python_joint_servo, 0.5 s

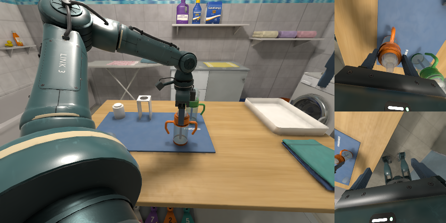R joints 148 2 -121 65 -28 98 -130, 416 -3 368, 0 0 -100, 0 -100 0, 110. L joints -24 132 16 103 126 -70 154, 426 367 141, 0 0 -100, 74 67 0, 65. Torso joints 321. Base. Head 49 31. Camera 89 68 432, 57 64 -51, 75 -66 0
right.servo_j([2.592, 0.038, -2.107, 1.131, -0.490, 1.716, -2.264])
right.gripper.move(0.110)
left.servo_j([-0.419, 2.302, 0.272, 1.799, 2.192, -1.222, 2.683])
left.gripper.move(0.065)
torso.move(0.321)
base.move(0.000, 0.000, 0.000)
head.move(0.851, 0.540)

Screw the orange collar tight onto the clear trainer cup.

right.servo_j([2.589, 0.036, -2.108, 1.127, -0.490, 1.717, -2.265])
left.servo_j([-0.432, 2.288, 0.284, 1.801, 2.175, -1.221, 2.612])
left.gripper.move(0.051)
